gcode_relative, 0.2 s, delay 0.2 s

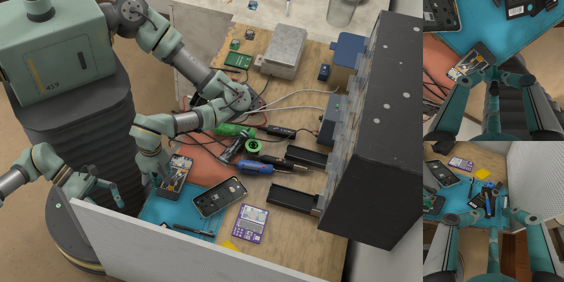R 411 -30 141, 71 50 -50, 49 -86 -15, 36, tips 0 -26 146, 23 13 147, -22 12 146. L 342 123 100, 0 0 -100, 54 -84 0, 6, tips 0 14 146, 9 -4 147, -8 -3 146. Base. Camera 1015 -79 1259, -50 29 -82, 48 87 1

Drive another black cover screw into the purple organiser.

T1 G91 G1 X0.0 Y0.0 Z0.0 A0.0 B0.0 C0.0 S35.7
T2 G91 G1 X0.7 Y-0.3 Z-1.6 A0.0 B0.1 C-13.5 S33.9
